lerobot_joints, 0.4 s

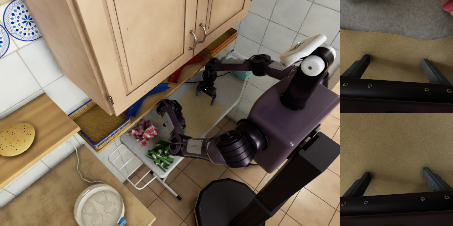R joints 63 17 -93 36 -62 -2 10, 577 -197 895, -1 9 -100, 99 14 0, 110. L joints 40 11 -44 50 -68 -49 14, 531 89 895, 1 -9 -100, 99 14 0, 110. Torso joints 941. Base. Camera -73 606 2140, 46 -36 -81, -63 -78 -2
{"right_j1.pos": 63.5, "right_j2.pos": 17.5, "right_j3.pos": -92.8, "right_j4.pos": 36.4, "right_j5.pos": -62.0, "right_j6.pos": -1.5, "right_j7.pos": 9.7, "right_grip.pos": 100, "left_j1.pos": 40.1, "left_j2.pos": 11.4, "left_j3.pos": -44.2, "left_j4.pos": 50.4, "left_j5.pos": -67.6, "left_j6.pos": -48.7, "left_j7.pos": 14.1, "left_grip.pos": 100, "t1.pos": 940.7, "forward.pos": 0.0, "left.pos": 0.0, "turn_left.pos": 0.0}

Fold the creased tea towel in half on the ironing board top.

{"right_j1.pos": 63.5, "right_j2.pos": 17.9, "right_j3.pos": -92.7, "right_j4.pos": 37.2, "right_j5.pos": -62.1, "right_j6.pos": -1.8, "right_j7.pos": 10.0, "right_grip.pos": 100, "left_j1.pos": 40.0, "left_j2.pos": 11.5, "left_j3.pos": -44.1, "left_j4.pos": 50.8, "left_j5.pos": -67.8, "left_j6.pos": -48.8, "left_j7.pos": 14.4, "left_grip.pos": 100, "t1.pos": 940.8, "forward.pos": 0.0, "left.pos": 0.0, "turn_left.pos": 0.0}
